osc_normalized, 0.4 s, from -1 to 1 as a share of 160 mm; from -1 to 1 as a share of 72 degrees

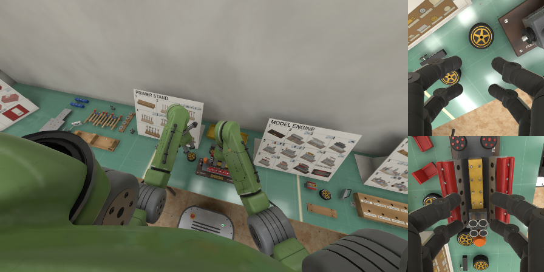R 388 12 166, 0 0 -100, -100 2 0, 32, tips 18 -24 147, 18 24 146, -18 24 147, -18 -24 146. L 415 206 161, -1 0 -100, -56 -83 0, 33, tips 18 25 146, 18 -24 147, -18 -24 146, -18 24 146. Base. Camera 97 18 851, 50 13 -85, 26 -97 0

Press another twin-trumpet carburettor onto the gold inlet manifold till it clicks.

[0.028, -0.364, 0.065, 0.001, -0.001, -0.432, 0.40, 0.000, -0.006, 0.000, 0.000, 0.006, 0.000, 0.000, 0.000, 0.000, 0.000, -0.006, 0.000, 0.131, 0.379, -0.353, 0.000, -0.003, 0.400, 0.47, 0.000, -0.002, 0.000, 0.000, -0.011, 0.000, 0.000, -0.009, 0.000, 0.000, 0.010, 0.000, 0.000, 0.000, 0.000]
